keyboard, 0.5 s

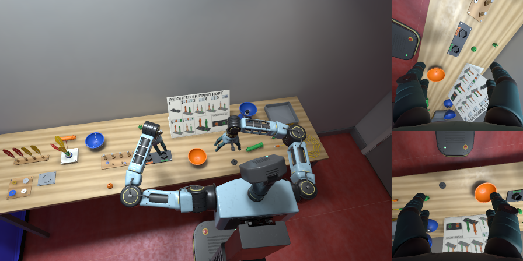R 230 1249 710, 0 100 0, -100 0 -9, 112, tips 19 -66 131, 19 66 131, -19 66 131, -19 -66 131. L -165 1208 704, 0 97 26, -58 -21 79, 112, tips 19 66 131, 19 -66 131, -19 -66 131, -19 66 131. Base. Camera 1541, 4 84 54, 100 -4 0

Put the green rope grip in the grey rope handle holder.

-
